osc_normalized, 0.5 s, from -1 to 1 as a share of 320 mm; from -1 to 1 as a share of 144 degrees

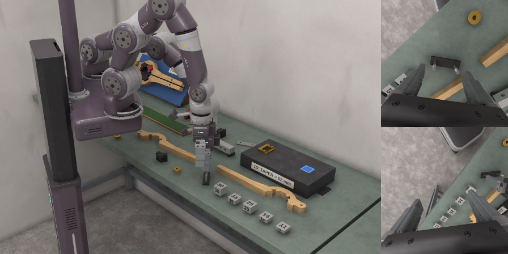R 253 -391 224, 0 1 -100, 41 91 0, 94. L 357 -215 81, -1 2 -100, 47 88 1, 78. Base. Camera -271 -1573 961, 34 83 -44, 92 -38 0

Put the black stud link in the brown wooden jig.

[-0.001, 0.001, 0.002, 0.000, 0.000, 0.000, -1.00, 0.000, -0.003, -0.004, 0.000, 0.000, 0.000, -0.66, 0.000, 0.000, 0.000]
